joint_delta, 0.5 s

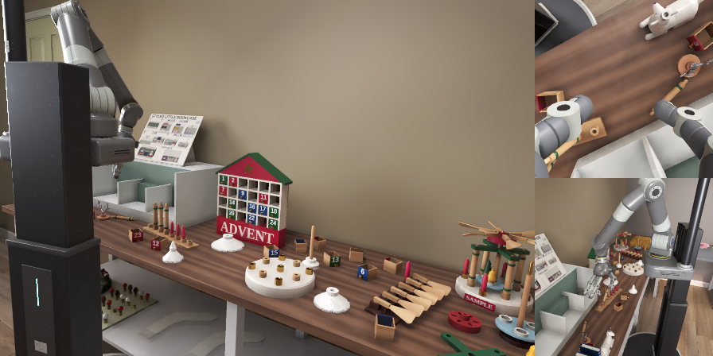R joints -65 35 -49 131 -107 -54 121, 386 195 265, -14 18 -97, 71 71 2, 62, tips 0 -44 176, 30 123 158, 0 41 178, -30 125 157. Torso joints 936. Base. Camera -847 -867 517, 95 28 -16, 29 -96 5

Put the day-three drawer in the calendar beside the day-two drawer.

R482569606417603523650501t500499500i500502498m500500500r500500500 B500500500
